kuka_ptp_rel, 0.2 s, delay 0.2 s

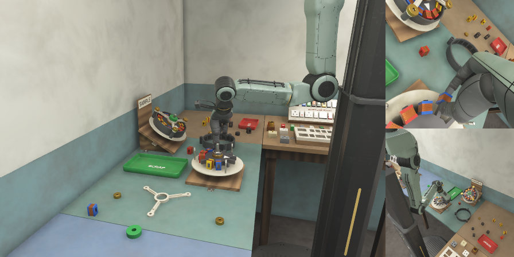R joints -19 -14 110 -29 -98 92, 389 13 97, -3 15 -99, 24 -96 -15, 8, tips 20 37 148, 21 74 150, 8 54 76, -14 52 68. Torso joints 833. Base. Camera 204 1029 512, 26 -91 -32, -96 -27 0

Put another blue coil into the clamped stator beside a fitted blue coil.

PTP_REL {A1 -1.06, A2 0.14, A3 -0.12, A4 0.02, A5 -0.52, A6 0.92}
GRIP(0.0)
